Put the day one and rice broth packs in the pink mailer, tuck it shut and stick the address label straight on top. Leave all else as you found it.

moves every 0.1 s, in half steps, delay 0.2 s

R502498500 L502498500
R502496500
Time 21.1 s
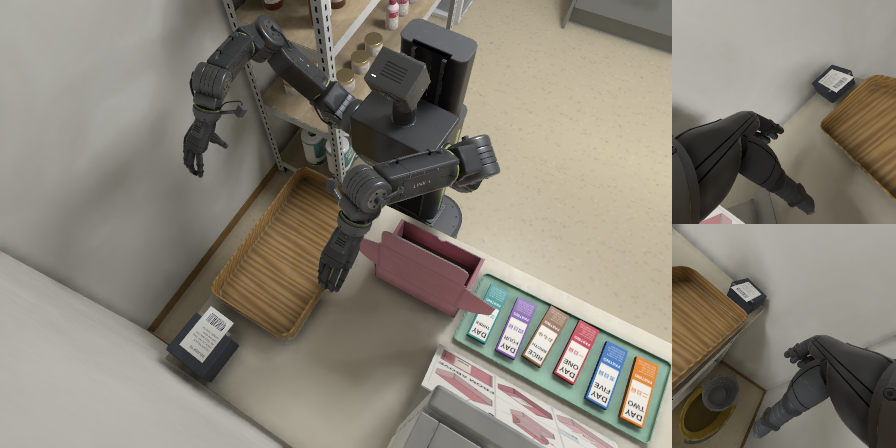C564 R407732409500600500442500418080t513490603i518589604m503590605r489590602l476588586e435718495 L486721333500600500557500582080t513510603i518411604m503410605r489410602l476412586e560709385

R502490500e500492498 L502492502e498494498
R502482502e500484500 L504484502e500484500
R504472502e498472500 L504472502e500472500
R504464502e498464500 L504462502e498464500
R504454500e498454498 L502452500e498456498
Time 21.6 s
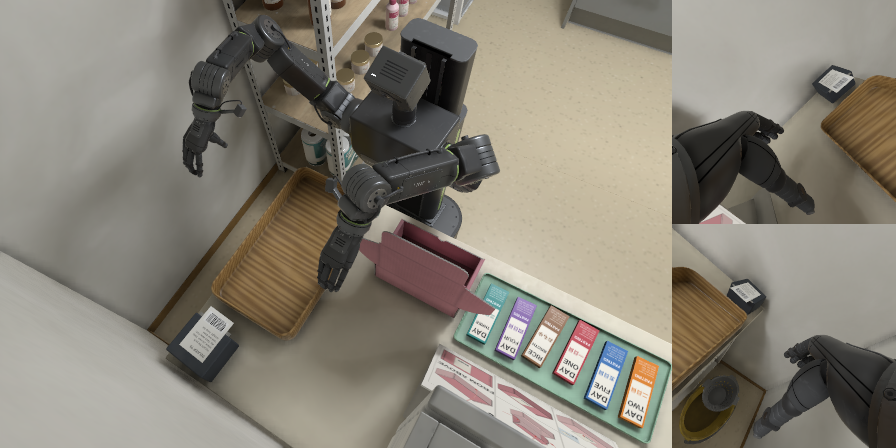C564 R407730408500600500442500418080t513490603i518589604m503590605r489590602l476588586e436716495 L486720333500600500557500582080t513510603i518411604m503410605r489410602l476412586e559707385

R502446500e500448496 L502444500e496450498
R502436500e503442494 L502436500e492448497
R502434502e503442494 L504434502e492448499
R502434502e503444494 L504436502e492448499
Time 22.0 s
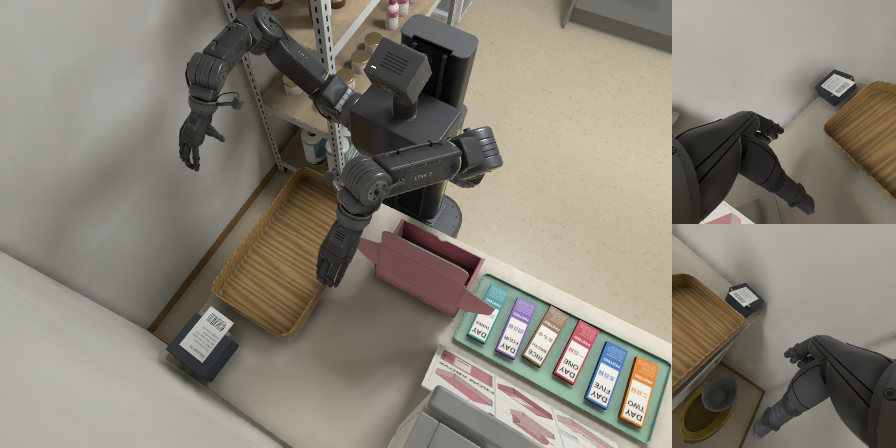C564 R407723408500600500442500418080t513490603i518589604m503590605r489590602l476588586e436708495 L486712333500600500557500582080t513510603i518411604m503410605r489410602l476412586e559699385

R504440502e500446496 L504442500e496448500
R504444500e500446496 L502444500e496448498
R504444500e500446498 L502446500e498448498
R502446500e498446498 L502448500e500446498
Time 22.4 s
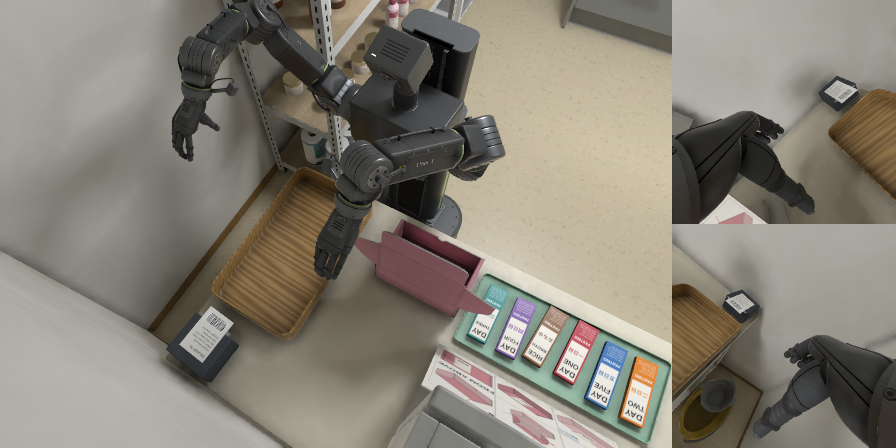C564 R407712409500600500442500418080t513490603i518589604m503590605r489590602l476588586e436698494 L486702333500600500558500582080t513510603i518411604m503410605r489410602l476412586e558690385

R502444500e498446498 L504446500e500446498
R502444500e498444498 L504442502e498446498
R502444502e500444498 L504444502e498446500
R504446502e500446498 L502446502e498446500
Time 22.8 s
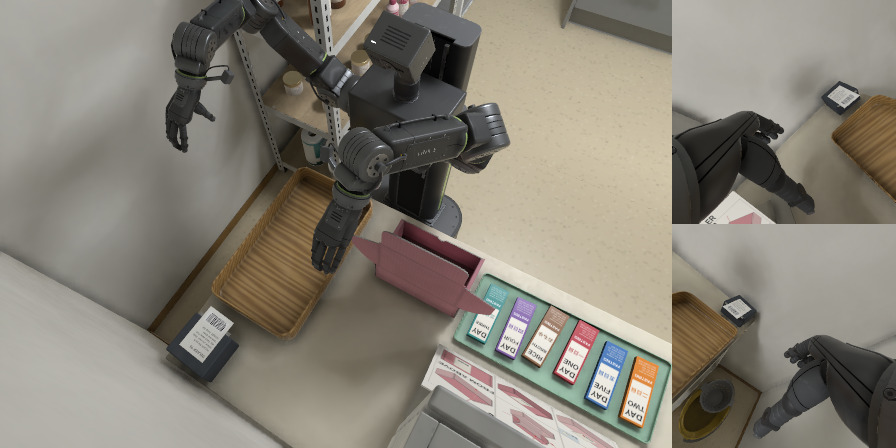C564 R407703408500600500442500418080t513490603i518589604m503590605r489590602l476588586e436689494 L486693333500600500557500582080t513510603i518411604m503410605r489410602l476412586e558681385

R504444502e500446498 L502446500e498448500
R504444500e498446498 L502444500e498448498
R502442500e500444496 L504442500e496446498
R502444500e498444498 L504444500e498446498
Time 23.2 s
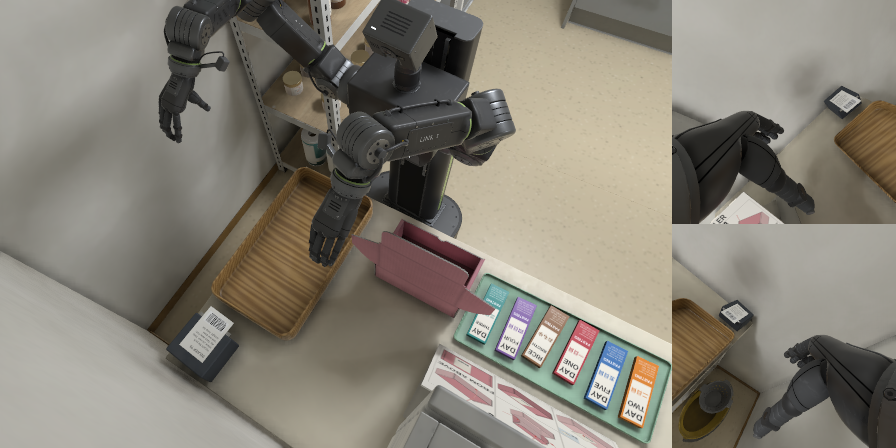C564 R407694409500600500442500418080t513490603i518589604m503590605r489590602l476588586e436680494 L486684333500600500558500582080t513510603i518411604m503410605r489410602l476412586e558672385

R502444502e498446498 L504446502e500446498
R504444502e498446498 L504444502e498446498
R504446502e500446498 L504446502e498446500
R504444500e500446496 L504444500e496448500
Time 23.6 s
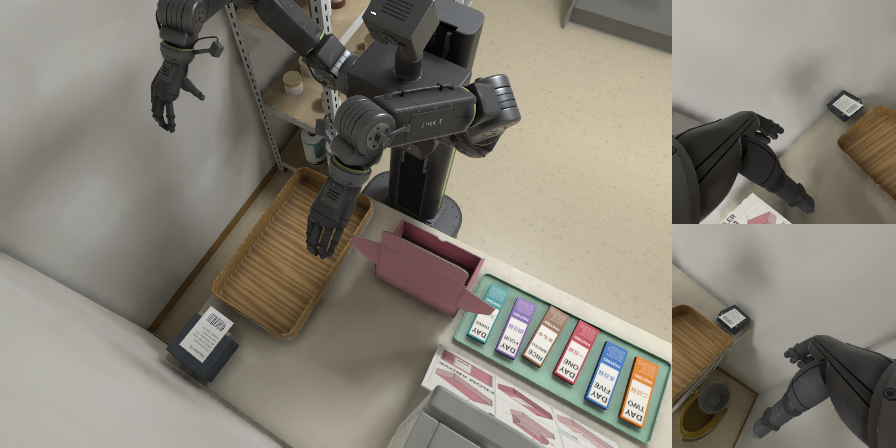C564 R407686408500600500442500418080t513490603i518589604m503590605r489590602l476588586e436673494 L486676333500600500557500582080t513510603i518411604m503410605r489410602l476412586e558665385

R502446500e500446498 L502446500e498448498
R502444500e498446498 L502446500e498446498
R502442500e500444498 L502444502e498446498
R504442502e500444498 L504444502e498446500
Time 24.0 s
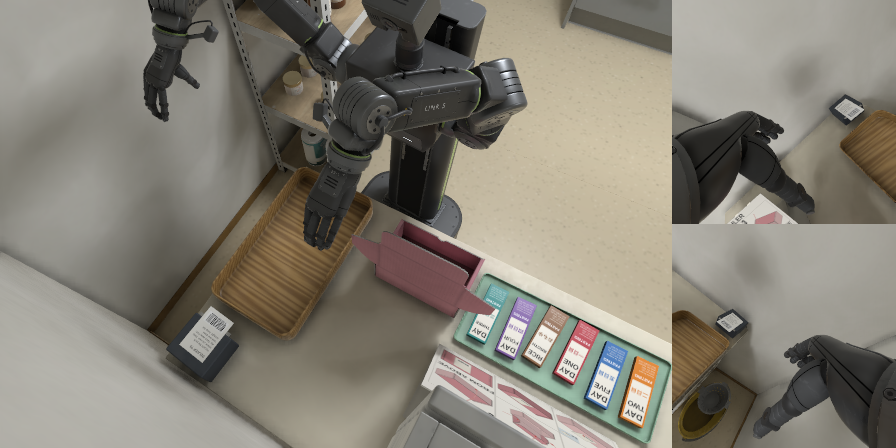C564 R407677409500600500442500418080t513490603i518589604m503590605r489590602l476588586e436665494 L486667333500600500558500582080t513510603i518411604m503410605r489410602l476412586e558656385

R504444502e500446498 L504444502e498446498
R504446502e498446498 L504446502e498446498
R504444500e498446498 L504444500e498446498
R502444500e498444498 L504444500e498446498
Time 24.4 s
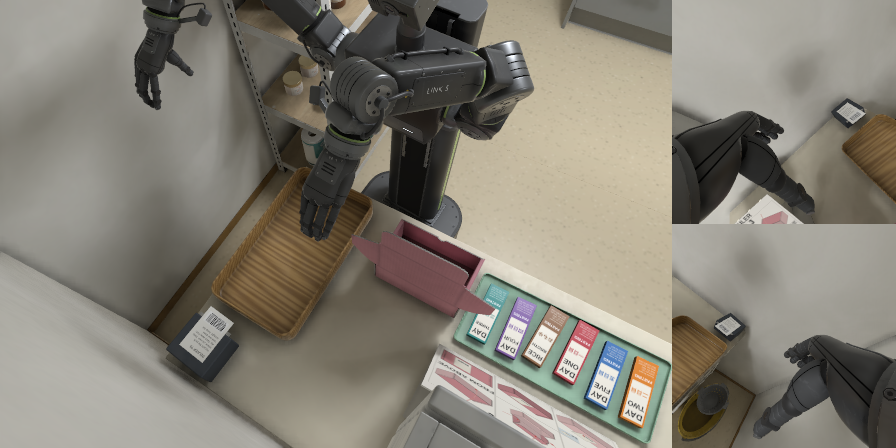C564 R407668409500600500442500418080t513490603i518589604m503590605r489590602l476588586e436655494 L486658333500600500557500582080t513510603i518411604m503410605r489410602l476412586e558647385

R502442500e500444496 L504442500e496446500
R504444502e500444498 L504444502e496446500
R504448502e498446500 L504448502e500446498
R504456502e496448504 L504456502e506444499
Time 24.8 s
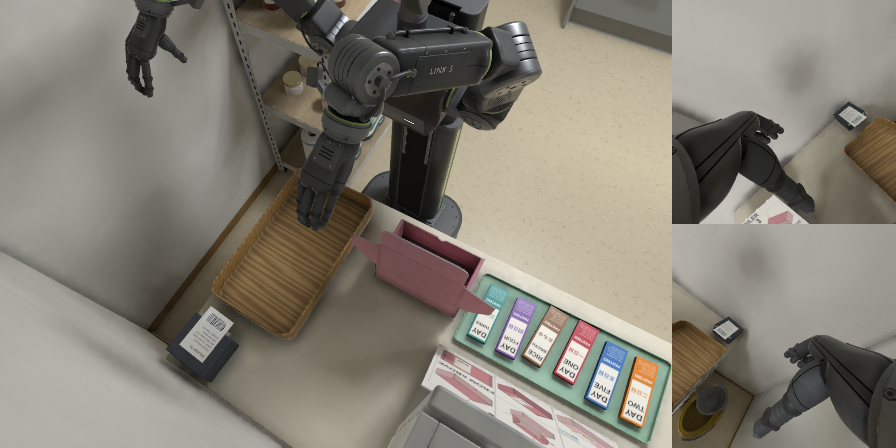C564 R407659408500600500442500418080t513490603i518589604m503590605r489590602l476588586e436646494 L486648333500600500557500582080t513510603i518411604m503410605r489410602l476412586e559638385

R502466500e496460502 L504466500e506456499
R504476500e498472500 L502478500e502472498
L502488500
hold
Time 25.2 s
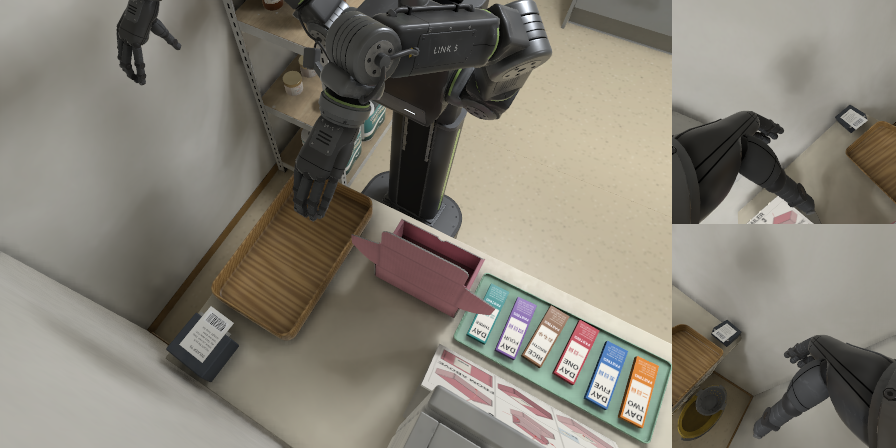C564 R407651409500600500442500418080t513490603i518589604m503590605r489590602l476588586e435637495 L486640333500600500557500582080t513510603i518411604m503410605r489410602l476412586e560627385

hold
hold
hold
B496501504
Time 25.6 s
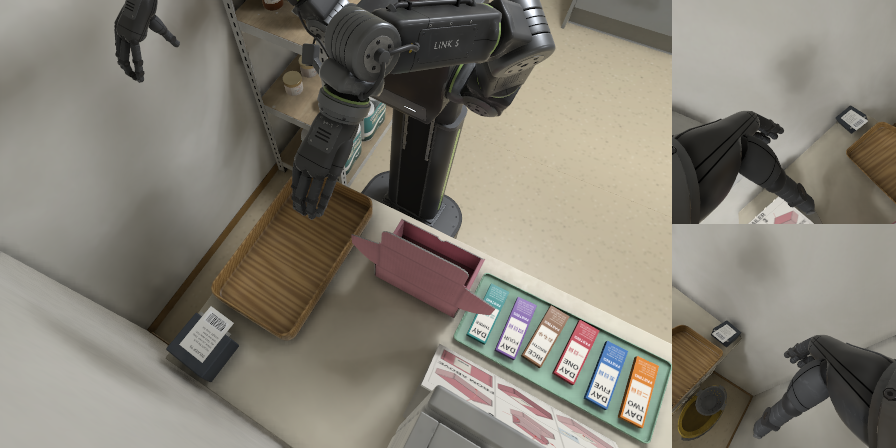C564 R407650408500600500442500418080t513490603i518589604m503590605r489590602l476588586e436636495 L485640333500600500557500582080t513510603i518411604m503410605r489410602l476412586e559627385

L504498502 B486505514
B471510529
B458514543
B448516553
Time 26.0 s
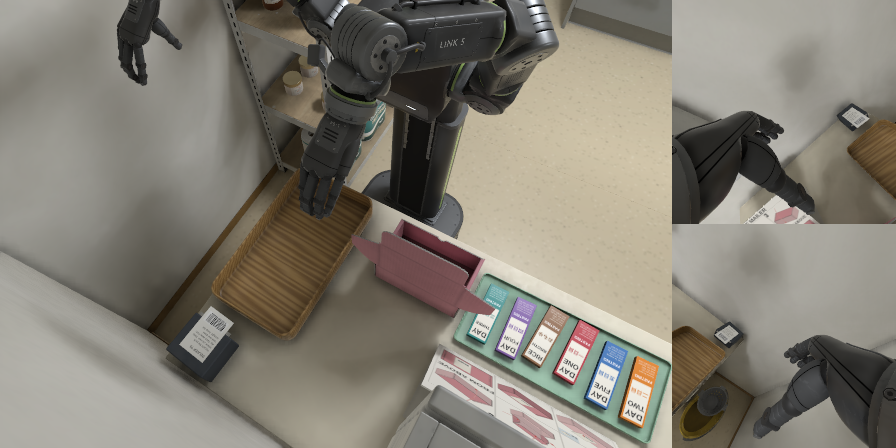C564 R412651406501600500446501416080t513490603i518589604m503590605r489590602l476588586e439636495 L493640333501600500554499584080t513510603i518411604m503410605r489410602l476412586e568627390

B444517558
B445517556
B452515550
B462512538
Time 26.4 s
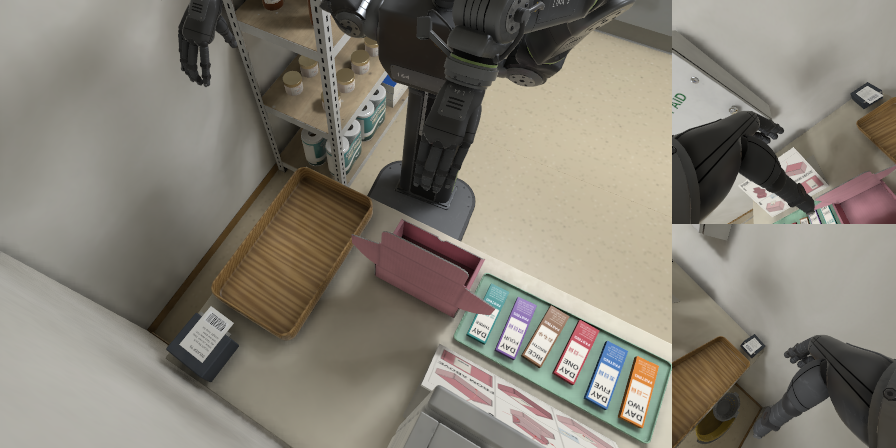C564 R445649404500600500460500408080t513490603i518589604m503590605r489590602l476588586e454636494 L537639345500600500540500592080t513510603i518411604m503410605r489410602l476412586e598627410

B477507524
hold
hold
hold
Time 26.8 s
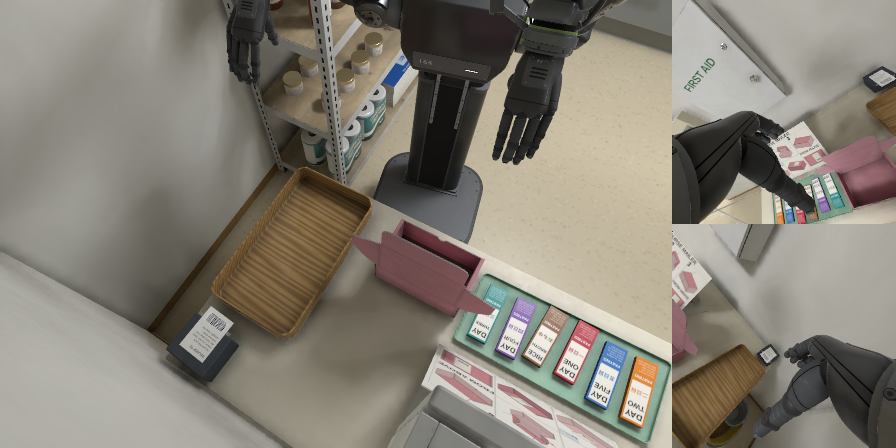C564 R458649404500600500467500406080t513490603i518589604m503590605r489590602l476588586e461636493 L555639352500600500533500594080t513510603i518411604m503410605r489410602l476412586e610627421

hold
hold
hold
hold
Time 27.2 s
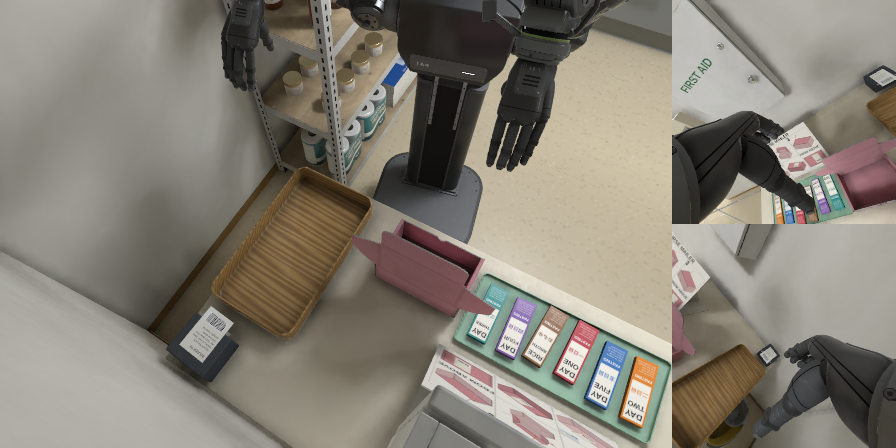C564 R456651402500600500467500406080t513490603i518589604m503590605r489590602l476588586e461636494 L552640350500600500533499594080t513510603i518411604m503410605r489410602l476412586e610627421

hold
hold
hold
hold
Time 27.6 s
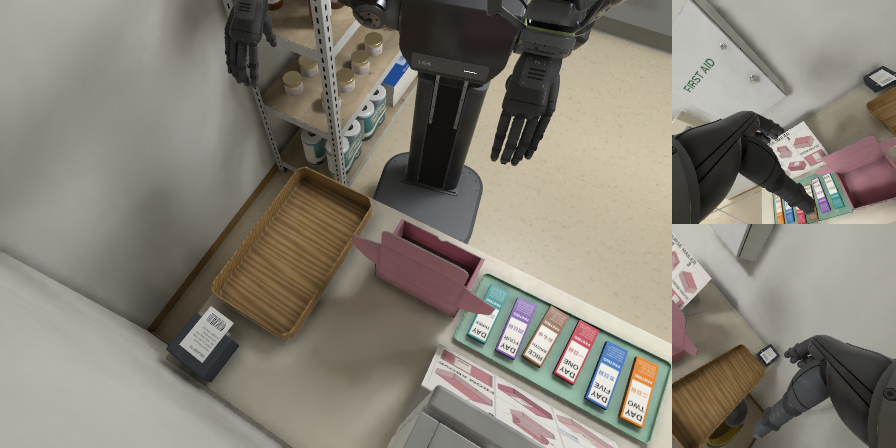C564 R457650402500600500467500406080t513490603i518589604m503590605r489590602l476588586e461636494 L553639351500600500533500594080t513510603i518411604m503410605r489410602l476412586e610627421

hold
L527536490500488502500t500499500i500501500m500502500r500502500l500501501e533508487
L545574472498478504500t500493501i500507501m500507500r500507500l500505503e563518476
L562606458497470506500t500489501i500512501m500512500r500512500l500509504e586530462
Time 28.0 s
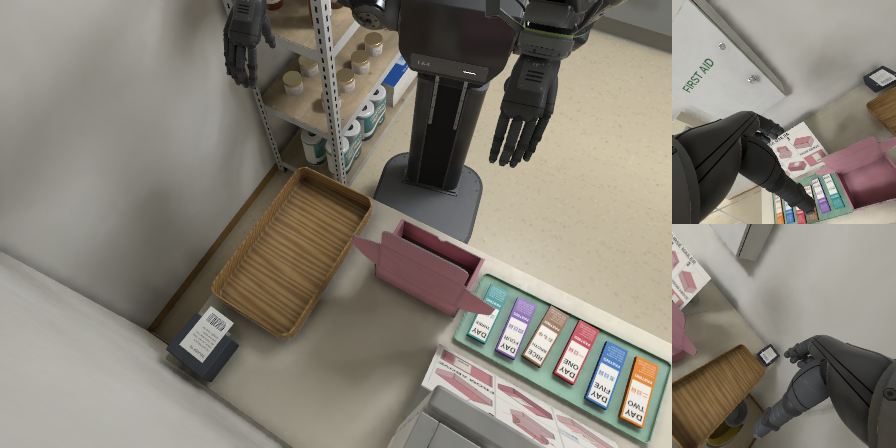C564 R457650403500600500467500406080t513490603i518589604m503590605r489590602l476588586e461636494 L553640351500600500532500595080t513510603i518411604m503411605r489410602l476412586e611627421

L567612452497468506500t500492501i500507501m500512500r500512500l501509504e587542456
L569612454497466506500t500494500i500505500m500505500r500505500l500502501e581548453
L566612458495466506500t500499500i500501500m500499500r500503500l500502501e571554454
L566612458495466506500t500490501i500506500m500501500l500502501e562552460
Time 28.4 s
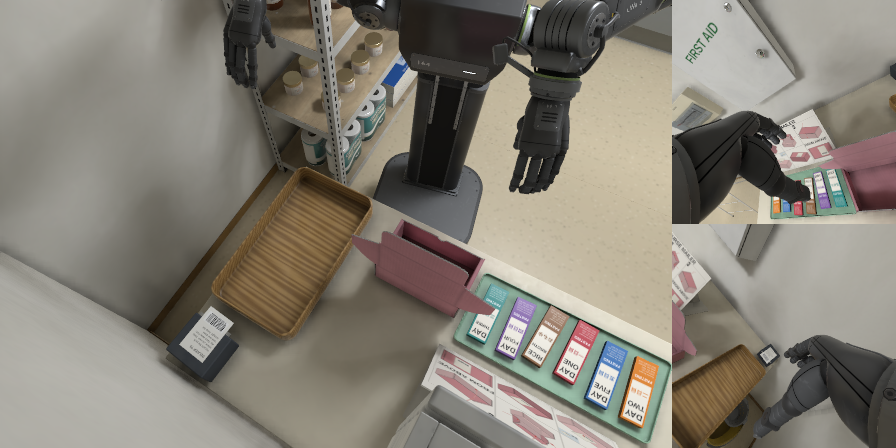C564 R457650402500600500467500406080t513490603i518589604m503590605r489590602l476588586e461636494 L563658343497600499514502599065t513500605i518421606m503423605r490423602l477421590e625633415

L564612458495466506500t500498500i500501500m500502500l500499500e554554461
L564614456497466506500t500492500i500503500l500501501e548554462
L566616456497466506500t501483499i500508500m500505500e539554466
L566614456497466506500t500502500i500500499m500501500e537560465
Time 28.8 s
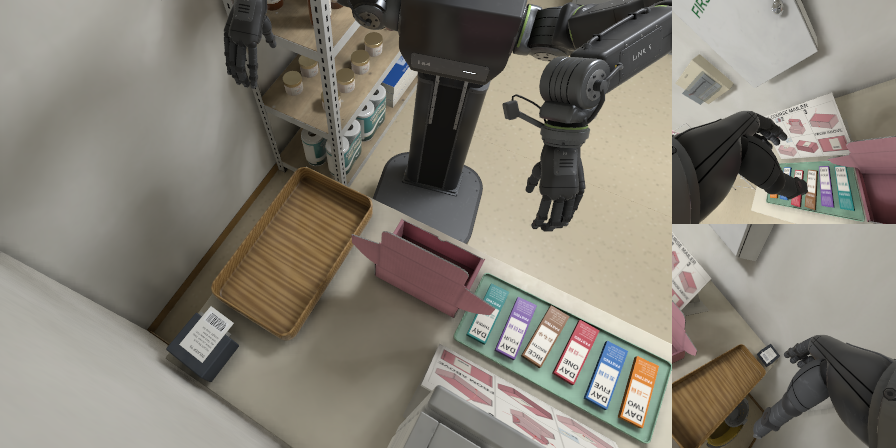C564 R457650403500600500467500406080t513490603i518589604m503590605r489590602l476588586e461636494 L574677335494600495495504600058t513495605i518425606m503424605r490424602l476421590e635641408

L566614456495466506500i500498500e533560467
L566612458495466506500e532568463
L566614458495466506500
L564614458497466506500e521570466
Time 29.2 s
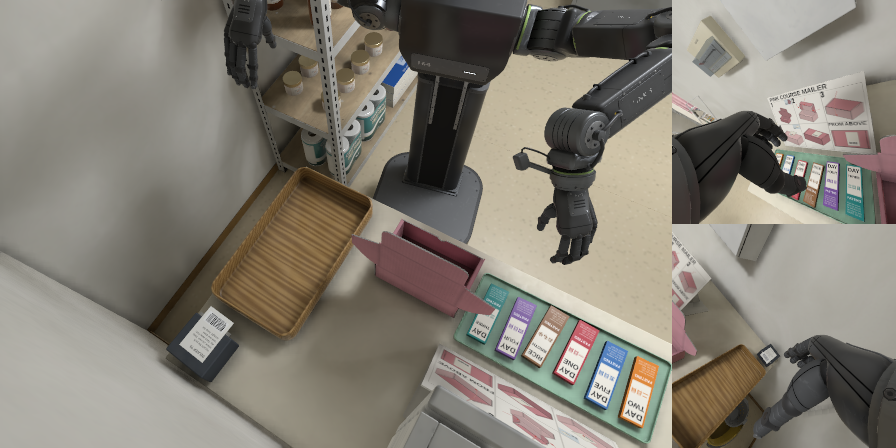C564 R457650402500600500467500406080t513490603i518589604m503590605r489590602l476588586e461636494 L584696327492599492475506597057t513495605i518425605m503425605r490424602l476423591e641651403

L564614456497466506500e515570467
L564614456495466506500e515576467
L566612456495466506500e511574469
L566614458495466506500e503570470
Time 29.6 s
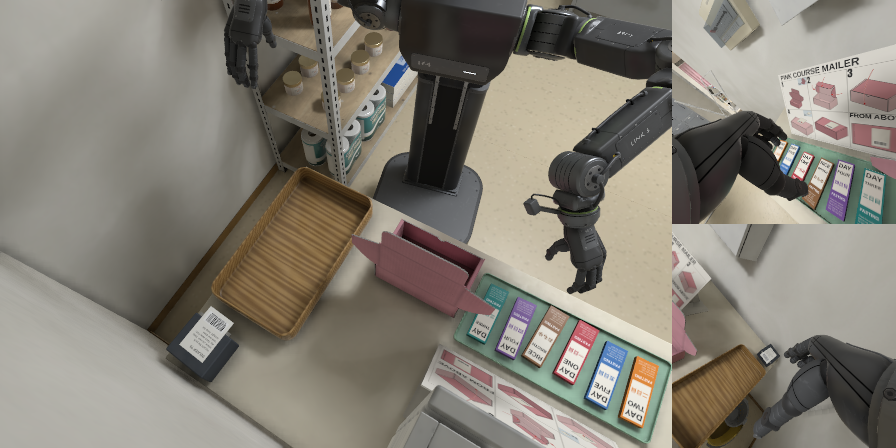C564 R457650402500600500467500406080t513490603i518589604m503590605r489590602l476588586e461636494 L594713321490599490459505591059t513496605i518425606m503425605r490424602l476423591e644660399

L564612458495466506500e499574472
L564614458495464506500e492572473
L564612456495464506500e488580473
L564614456495466506500e482578474
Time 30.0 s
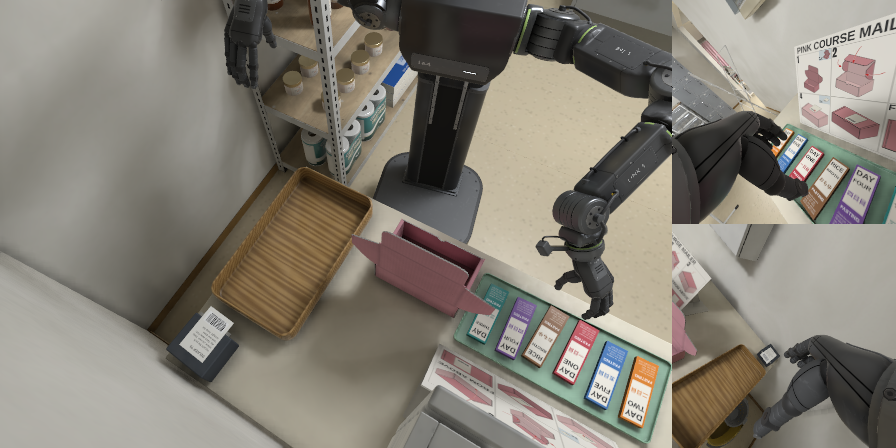C564 R457650402500600500467500406080t513490603i518589604m503590605r489590602l476588586e461636494 L604732313490598486442505581059t513496605i518425606m503425605r490424602l476423591e646672394

L564614456495466506500
L564614458495466506500
L560606459496468504500
L543574472496476504500
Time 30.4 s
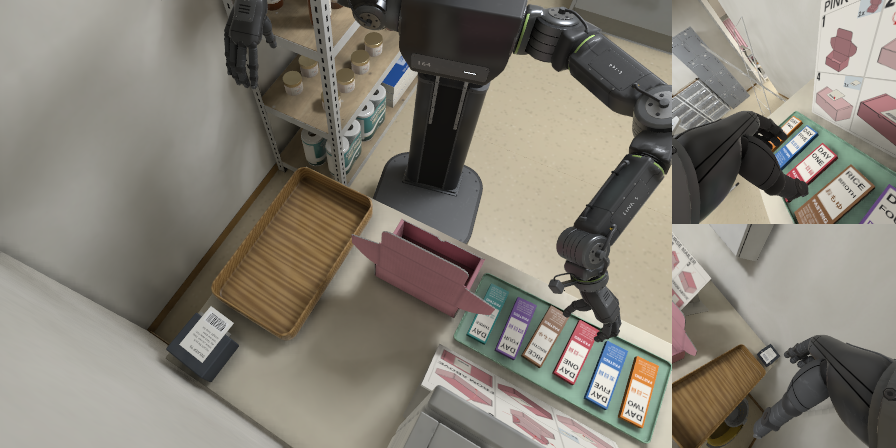C564 R457650402500600500467500406080t513490603i518589604m503590605r489590602l476588586e461636494 L616754304489598482425504566059t513496605i518425606m503425605r490424602l476423591e642687389

L521538486
hold
hold
L500498502
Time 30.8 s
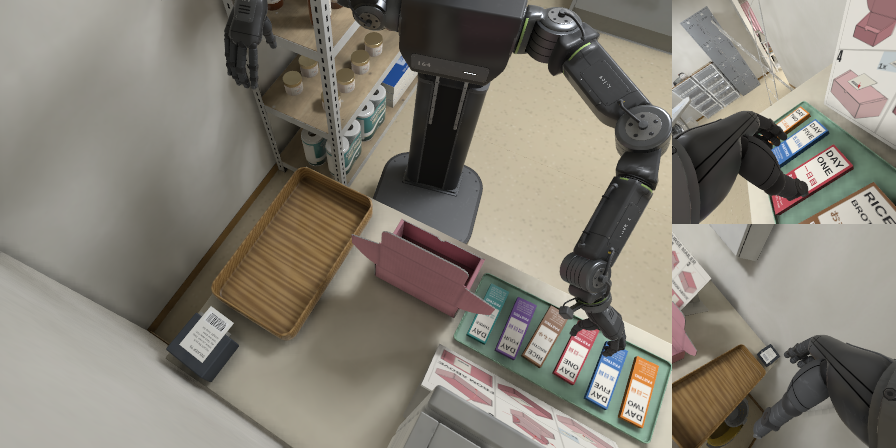C564 R457650402500600500467500406080t513490603i518589604m503590605r489590602l476588586e461636494 L622763300490597479418504557059t513496605i518425606m503425605r490424602l476423591e639694387

L500498502
hold
hold
L500496504
hold
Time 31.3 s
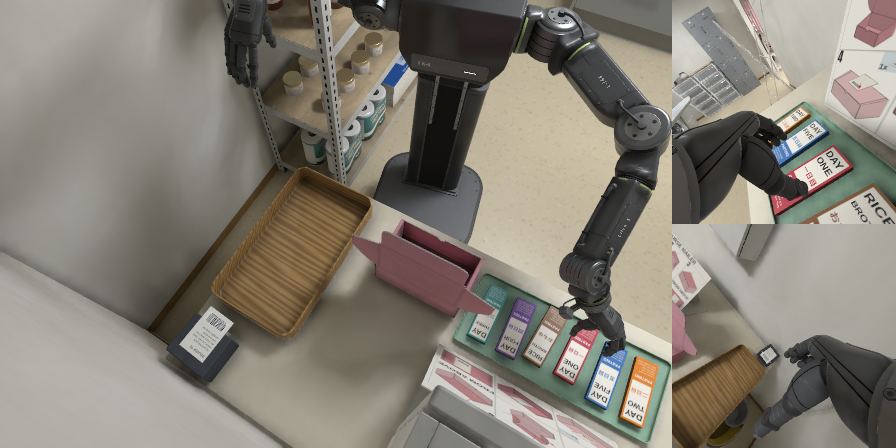C564 R457650402500600500467500406080t513490603i518589604m503590605r489590602l476588586e461636494 L622763300490597479418504557059t513496605i518425606m503425605r490424602l476423591e639694387

hold
hold
L504532502
L506566503
L506590505e469548489
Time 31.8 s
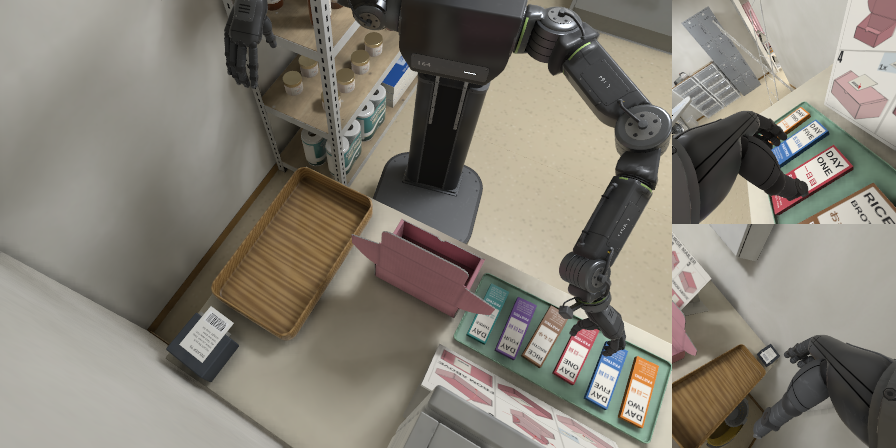C564 R457650402500600500467500406080t513490603i518589604m503590605r489590602l476588586e461636494 L622763300490597479418504557059t513496605i518425606m503425605r490424602l476423591e639694387

L506590505
L504580504
L502566504
L502542504
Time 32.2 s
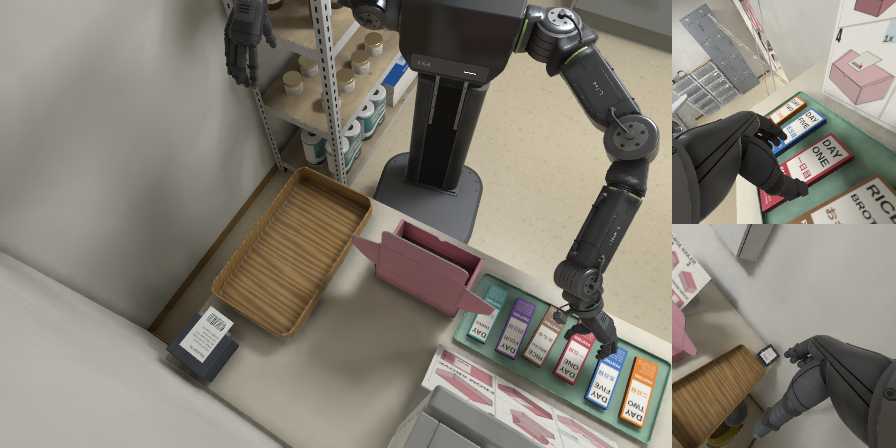C564 R457650402500600500467500406080t513490603i518589604m503590605r489590602l476588586e461636494 L623777300490597479418504558059t513496605i518425606m503425605r490424602l476423591e634702386

hold
hold
hold
hold
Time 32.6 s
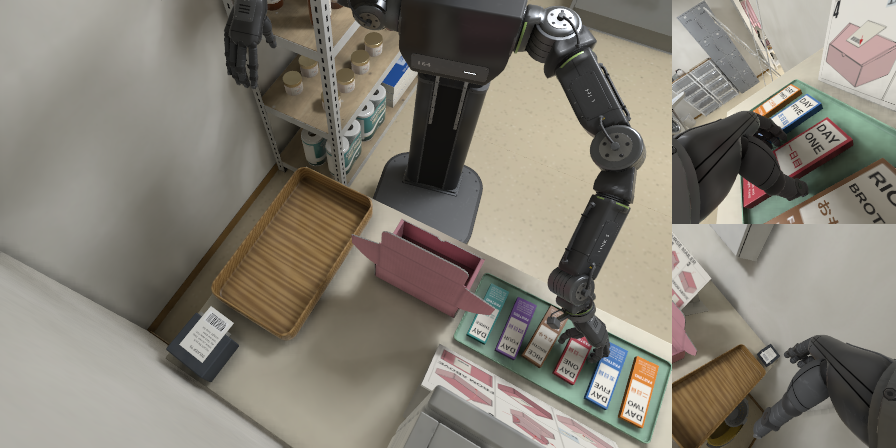C564 R457650402500600500467500406080t513490603i518589604m503590605r489590602l476588586e461636494 L623784300490597479418504557059t513496605i518425606m503425605r490424602l476423591e632706386

L500500502
L500502502
L500504502
L500506502
L500506502
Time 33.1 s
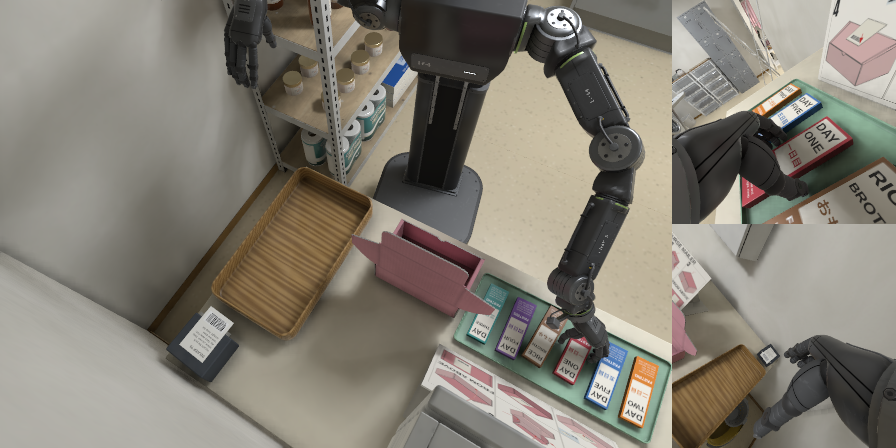C564 R457650402500600500467500406080t513490603i518589604m503590605r489590602l476588586e461636494 L623785300490597479418504557059t513496605i518425606m503425605r490424602l476423591e632706386

L500508502
L500508502
L500498502
hold
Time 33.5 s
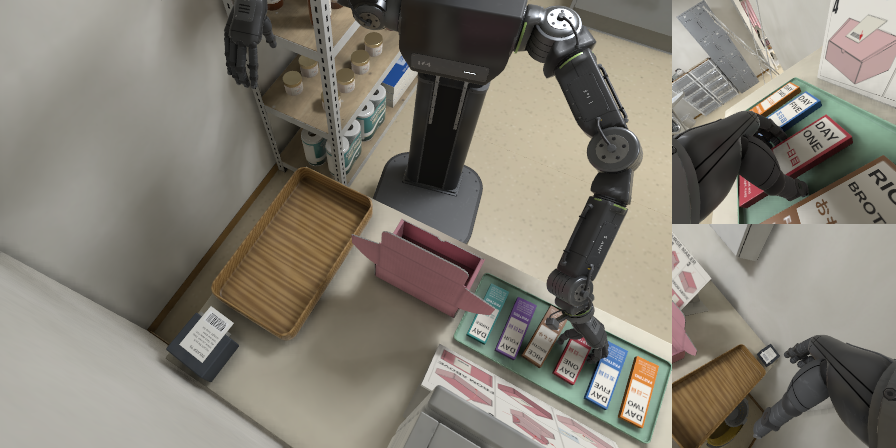C564 R457650403500600500467500406080t513490603i518589604m503590605r489590602l476588586e461636494 L623786300490597479418504557059t513497605i518425606m503425605r490424602l476423591e631707385

Lt500501499
hold
hold
hold
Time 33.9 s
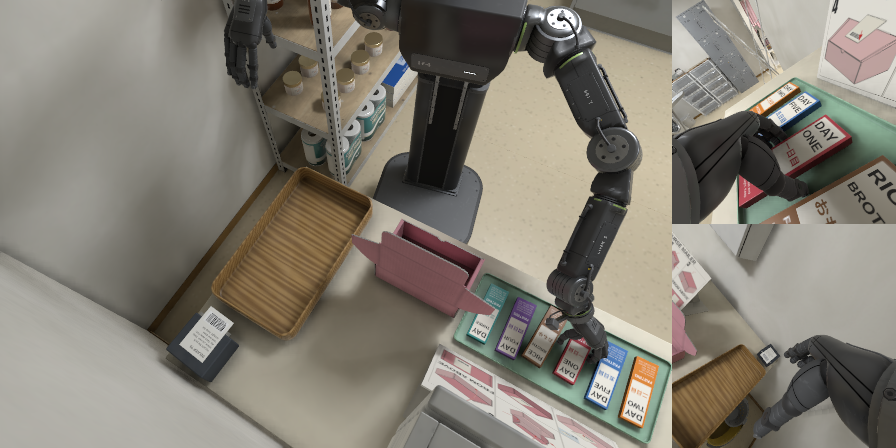C564 R457650402500600500467500406080t513490603i518589604m503590605r489590602l476588586e461636494 L623786300490597479418504558059t513497604i518425606m503425605r490424602l476423591e631707385

Lt500497501m500501500r500501500l500502501
L500498504t500491501i500506500m500507500r500507500l500509501
Lt500487501i500511500m500512500r500512500l500512501
Li500511500m500511500r500511500
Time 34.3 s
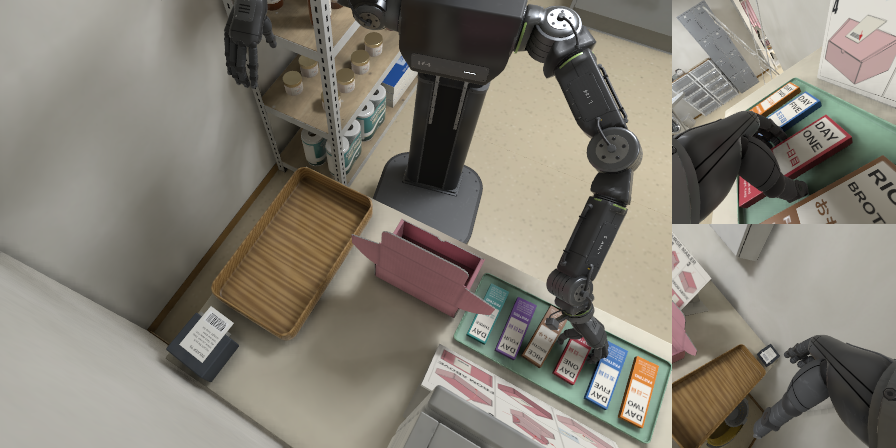C564 R457650402500600500467500406080t513490603i518589604m503590605r489590602l476588586e461636494 L623786300490597479418504557056t513494605i518426606m503426605r490426602l476425592e631707386

Lt500498500i500504500m500505500r500505500l500503499
Lt500496499i500500499m500500499r500501500l500501500
Lt500488498i500503499m500501499r500501500
Lt500480497i500507499m500502499
Lt500482497m500504499
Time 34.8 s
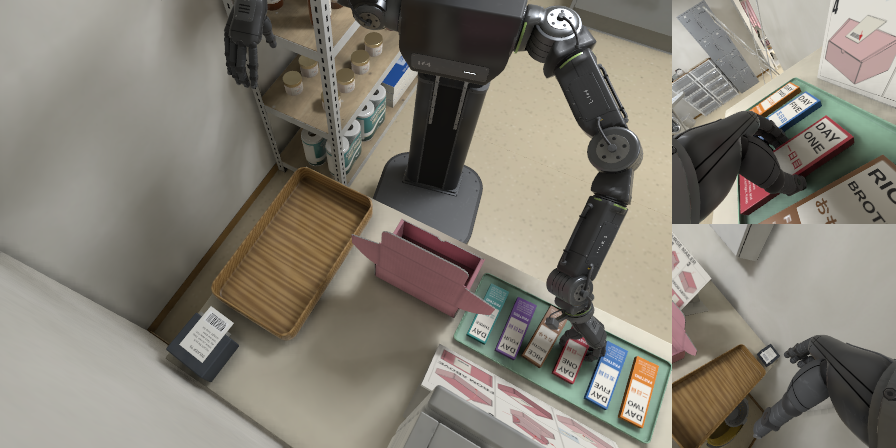C564 R457650402500600500467500406080t513490603i518589604m503590605r489590602l476588586e461636494 L623786300490597479418504557045t513491605i518432605m503433605r489434602l476434592e631707386

Lt500481497i500511499m500507499r500502500l501504500
Lt499482497l501501500
hold
hold
L502480502
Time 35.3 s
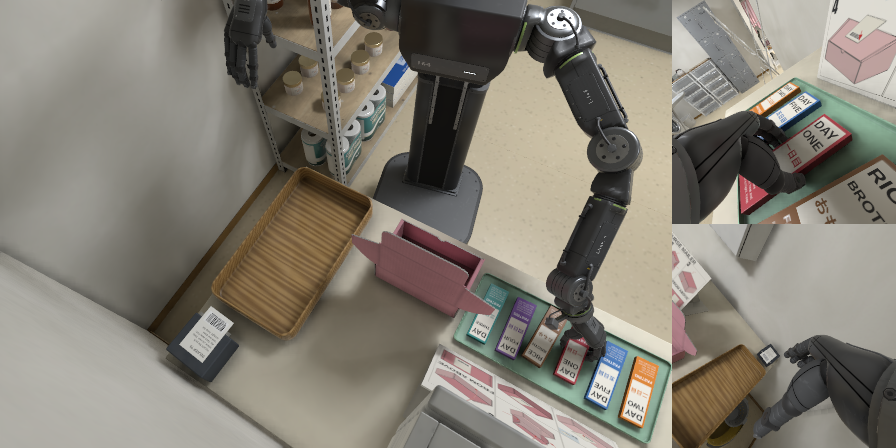C564 R457650402500600500467500406080t513490603i518589604m503590605r489590602l476588586e461636494 L623786300490597479418504557042t514488605i518433605m503433605r489434602l477435592e631707386

L499458506500502500500
L486432517500510500500
L471420531500522500500
L452426546500534500500
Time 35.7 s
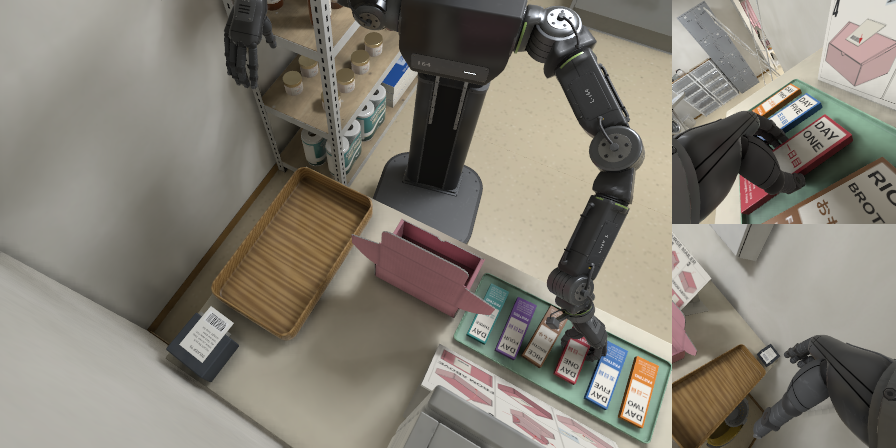C564 R457650402500600500467500406080t513490603i518589604m503590605r489590602l476588586e461636494 L623783300490597479418504558042t514488605i518433605m503433605r489434602l477434592e633705386

L438442556500544500500
L430458562500548500500
L428464564500550500500
L424468565502550500500
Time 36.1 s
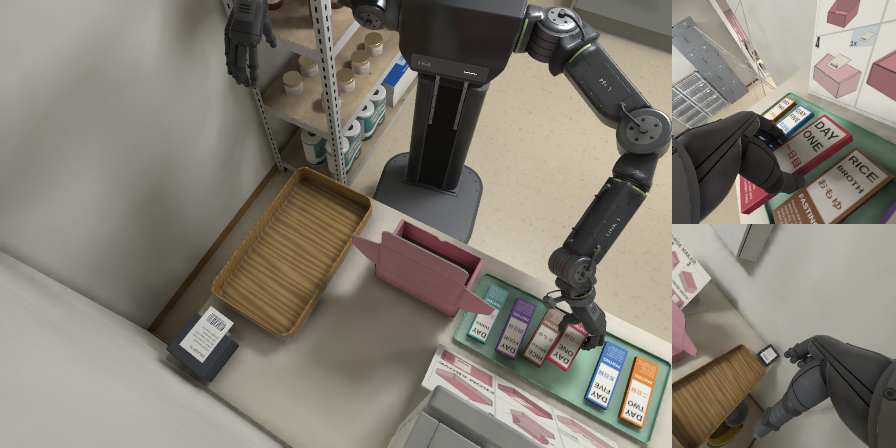C564 R457650403500600500467500406080t513490603i518589604m503590605r489590602l476588586e461636494 L615771308487597481431505572042t514488605i518433605m503433605r489434602l477434592e645695390

L424468565502550500500r501503499l499500500
L420468565502550500500
L418468565500550500500
L414468564500550500500
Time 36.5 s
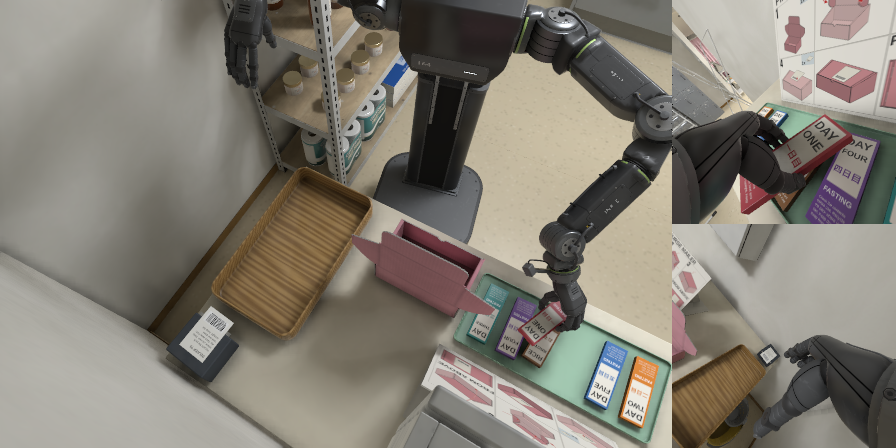C564 R457650402500600500467500406080t513490603i518589604m503590605r489590602l476588586e461636494 L602766318482597486454505589042t514488605i518433605m503433605r490434602l477434592e650692393

L412470564502550502500
L408472564502550502500e494482497
L406472561502550500500
L400476559500552500500
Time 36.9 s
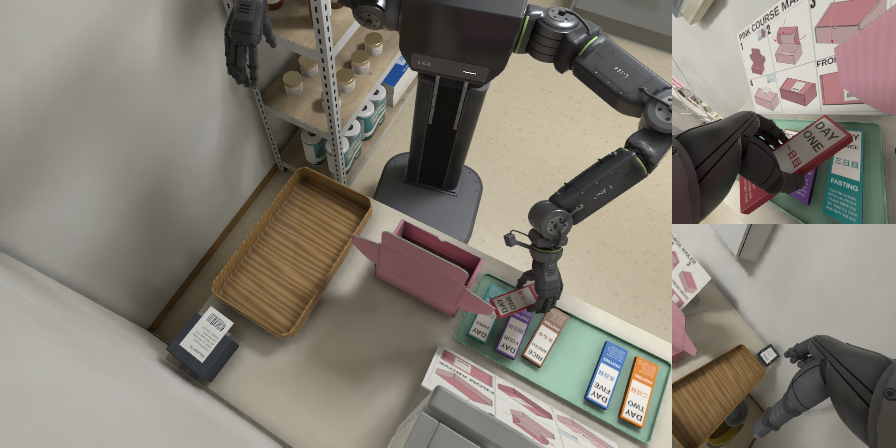C564 R457650402500600500467500406080t513490603i518589604m503590605r489590602l476588586e461636494 L588761328479597491480505598042t514488605i518433605m503434605r490434602l476434592e652690394

L396478557500552500500
L392484554500550502500t498481496m501506499r500502500l501501500e458488478
L386490554502550502500e444488473
L383498549500550500500e433488470
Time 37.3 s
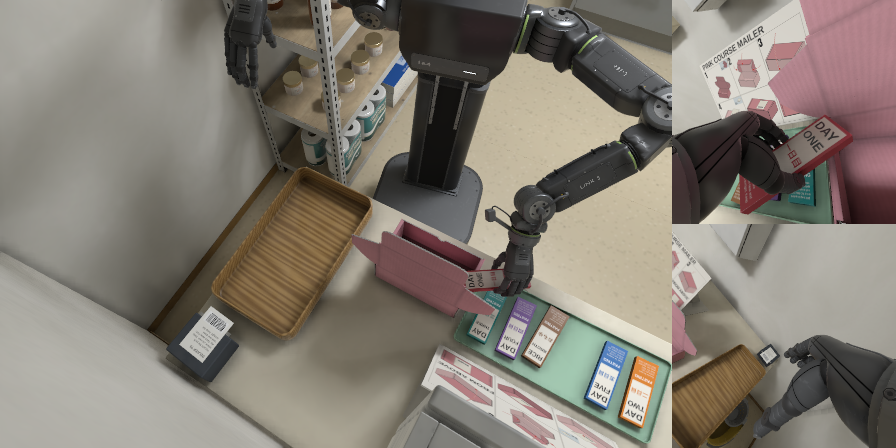C564 R457650402500600500467500406080t513490603i518589604m503590605r489590602l476588586e461636494 L571757338478597497509505599042t513488605i518433605m503434605r490434602l476434592e647688391

L379504545500550500500e425492469
L376512541500550500500e413500468
L380518535500546500500e412504472
L413516526500534502500e430508479
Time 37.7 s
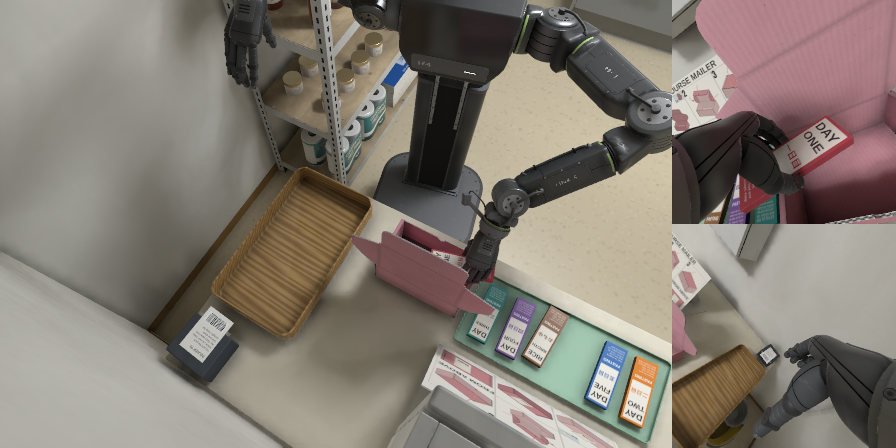C564 R457650402500600500467500406080t513490603i518589604m503590605r489590602l476588586e461636494 L552757346478598504537504593043t512489604i518433605m504434605r490434602l477434592e635686386

L455510514500518502500t501481497i499509499l499500500
L485502507
hold
hold
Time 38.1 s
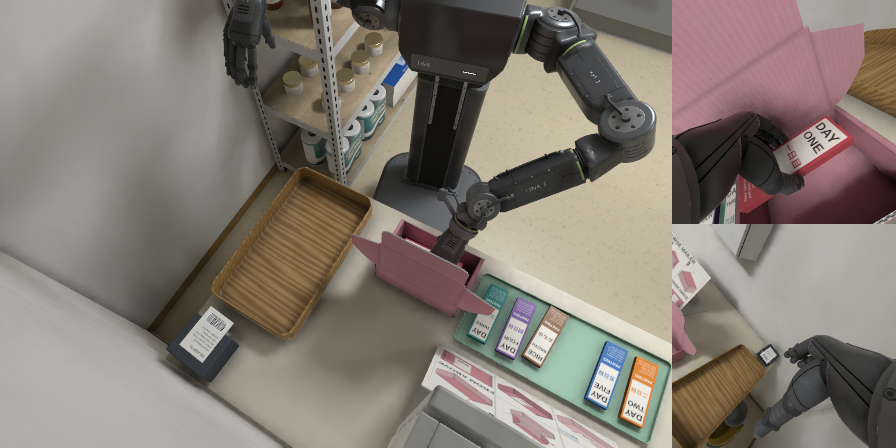C564 R456650402500600500467500406080t513490603i518589604m503590605r489590602l476588586e461636494 L538760349479598508553504585043t512489604i518433605m504434605r490434602l476434592e627687384

hold
hold
L500534500
L500568498
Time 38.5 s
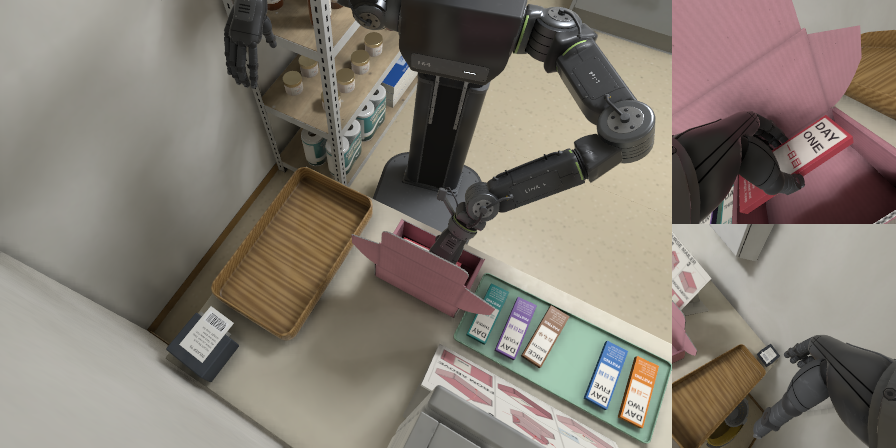C564 R457650402500600500467500406080t513490603i518589604m503590605r489590602l476588586e461636494 L538760350479597508553504585043t513489604i517433605m504434605r490434602l476434592e627687384

L500596498
L502600500e478566496
L502590502
L502576504
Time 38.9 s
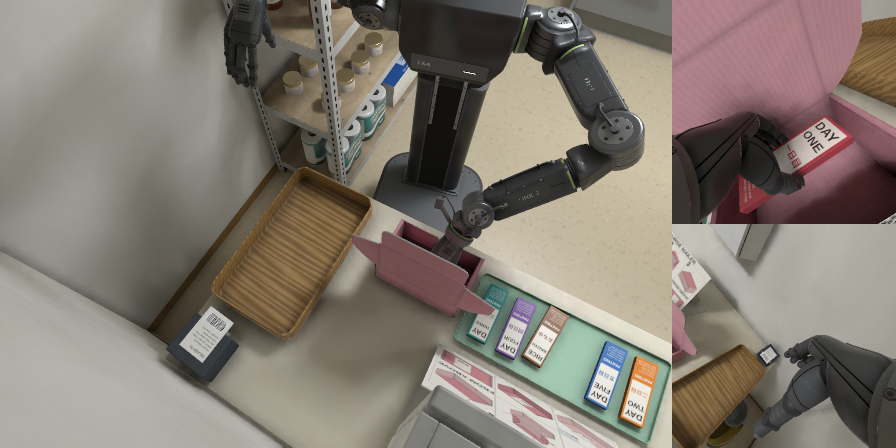C564 R457650402500600500467500406080t513490603i518589604m503590605r489590602l476588586e461636494 L538770349479597508553504585043t513489604i517433605m504433605r490434602l476434592e625693383

L502560502
L502546502t501485498i500507499m500505499r500502500l501501500
L502528500t500495500i500502500m500502500r500501500l500501500
L502514502t500501500i500499500m500499500r500499500l500499500
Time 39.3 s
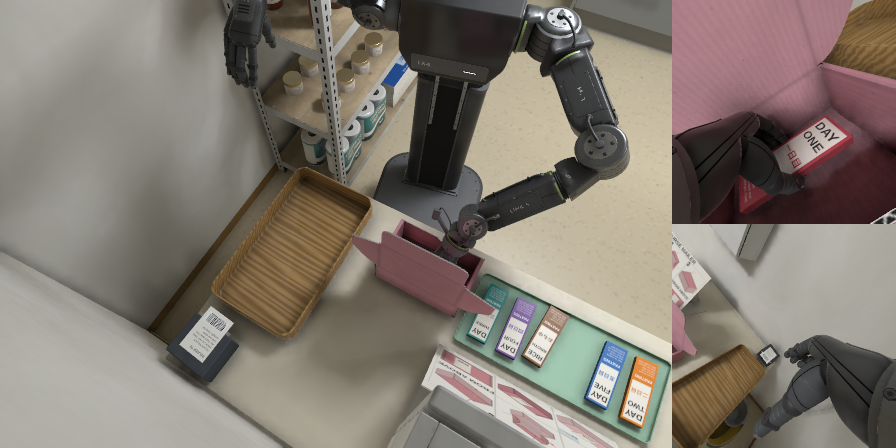C564 R457650402500600500467500406080t513490603i518589604m503590605r489590602l476588586e461636494 L538784349479597508553504585043t513489605i517433605m504433605r490434602l476434592e622704383

Lt500501500i500499500m500498500r500498500l499498500
Lt500501500i500498500m500498500r500497500l500497500
Lt500502500i500497500m500497500r500497500l500497500
Lt500506500i500494500m500495500r500494500l500494500
Lt499508500i500494500m500494500r500493500l501493500
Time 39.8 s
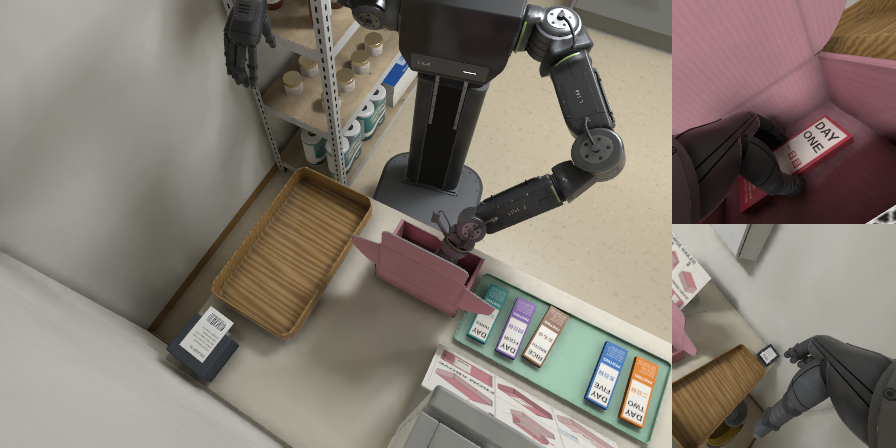C564 R457650403500600500467500406080t513490603i518589604m503590605r489590602l476588586e461636494 L538786349479597508553504585047t513491605i517431605m504431605r490431602l476432592e622705383

Lt499508500m500495500
Lt499506499
Ll500498499
Lt500501499
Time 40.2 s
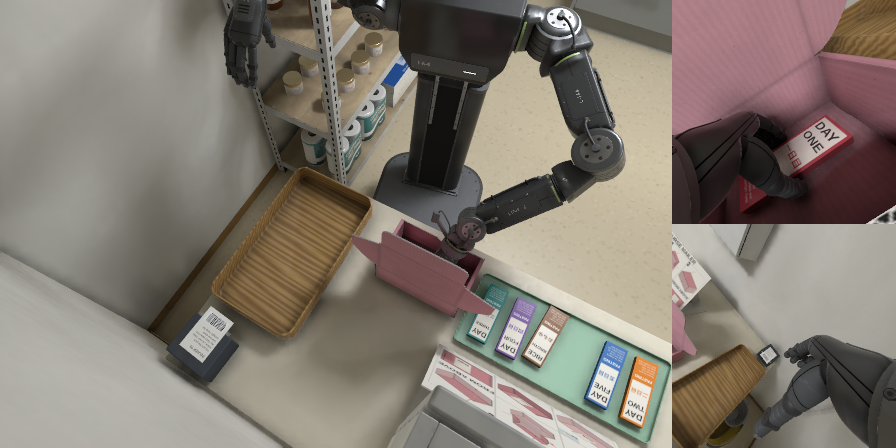C564 R457650402500600500467500406080t513490603i518589604m503590605r489590602l476588586e461636494 L538786349479597508553504585060t513498605i517425605m504425605r490425602l477424591e622705383

Lt500498500
Lt500497501l500501500
Ll501502501
hold
